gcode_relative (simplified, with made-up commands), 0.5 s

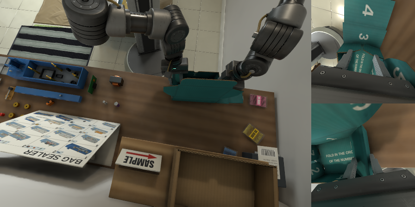R 532 36 830, 33 7 -94, -26 -95 -16, 36. L 611 223 852, -4 -13 -99, 93 -36 1, 59. Base. Camera 781 -103 1456, -26 3 -97, 23 97 -3

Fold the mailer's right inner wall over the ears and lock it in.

T1 G91 G1 X-2.4 Y-5.6 Z-19.4 A-7.2 B2.3 C-2.5 S27.4
T2 G91 G1 X0.0 Y0.0 Z0.0 A0.0 B0.0 C0.0 S59.5
